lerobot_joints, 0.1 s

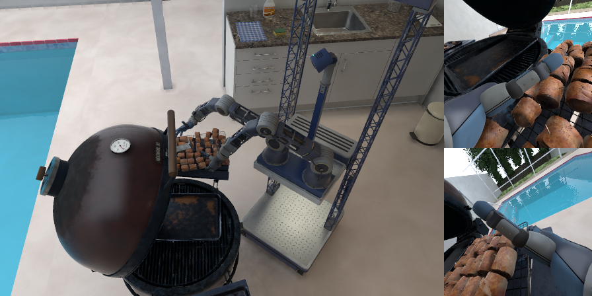R joints 83 73 -15 67 88 82 -42, 391 -709 380, 79 57 -23, 50 -81 -30, 81, tips 101 10 46, 23 120 81, 2 94 105, -8 46 102. L joints -65 52 9 96 87 -30 0, 464 -438 357, -4 -56 -82, -95 -23 21, 28, tips 101 -10 46, 17 -58 106, 4 -43 100, -9 -35 88. Torso joints 590. Camera 1501 473 2016, -53 -42 -74, -62 79 0
{"right_j1.pos": 83.3, "right_j2.pos": 72.9, "right_j3.pos": -15.4, "right_j4.pos": 67.0, "right_j5.pos": 88.5, "right_j6.pos": 82.3, "right_j7.pos": -41.9, "right_grip.pos": 100, "right_thumb_x.pos": 100.7, "right_thumb_y.pos": 10.0, "right_thumb_z.pos": 45.7, "right_index_x.pos": 22.6, "right_index_y.pos": 120.3, "right_index_z.pos": 80.9, "right_middle_x.pos": 1.5, "right_middle_y.pos": 94.0, "right_middle_z.pos": 104.6, "right_ring_x.pos": -7.7, "right_ring_y.pos": 46.4, "right_ring_z.pos": 102.3, "left_j1.pos": -64.5, "left_j2.pos": 52.2, "left_j3.pos": 9.1, "left_j4.pos": 96.1, "left_j5.pos": 87.4, "left_j6.pos": -29.7, "left_j7.pos": -0.3, "left_grip.pos": 34, "left_thumb_x.pos": 100.7, "left_thumb_y.pos": -9.9, "left_thumb_z.pos": 46.0, "left_index_x.pos": 16.6, "left_index_y.pos": -57.7, "left_index_z.pos": 106.2, "left_middle_x.pos": 3.6, "left_middle_y.pos": -42.8, "left_middle_z.pos": 99.7, "left_ring_x.pos": -8.9, "left_ring_y.pos": -34.9, "left_ring_z.pos": 88.3, "t1.pos": 590.3}

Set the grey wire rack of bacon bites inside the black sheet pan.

{"right_j1.pos": 82.9, "right_j2.pos": 73.5, "right_j3.pos": -15.8, "right_j4.pos": 66.9, "right_j5.pos": 88.3, "right_j6.pos": 81.2, "right_j7.pos": -42.6, "right_grip.pos": 100, "right_thumb_x.pos": 100.8, "right_thumb_y.pos": 9.5, "right_thumb_z.pos": 45.3, "right_index_x.pos": 22.7, "right_index_y.pos": 120.2, "right_index_z.pos": 81.0, "right_middle_x.pos": 5.5, "right_middle_y.pos": 89.5, "right_middle_z.pos": 105.5, "right_ring_x.pos": -7.4, "right_ring_y.pos": 45.1, "right_ring_z.pos": 101.1, "left_j1.pos": -63.7, "left_j2.pos": 53.2, "left_j3.pos": 9.5, "left_j4.pos": 95.7, "left_j5.pos": 87.6, "left_j6.pos": -28.3, "left_j7.pos": -1.0, "left_grip.pos": 26, "left_thumb_x.pos": 101.3, "left_thumb_y.pos": -9.9, "left_thumb_z.pos": 46.0, "left_index_x.pos": 16.6, "left_index_y.pos": -51.7, "left_index_z.pos": 105.2, "left_middle_x.pos": 3.6, "left_middle_y.pos": -33.8, "left_middle_z.pos": 98.7, "left_ring_x.pos": -8.9, "left_ring_y.pos": -25.9, "left_ring_z.pos": 83.3, "t1.pos": 591.0}
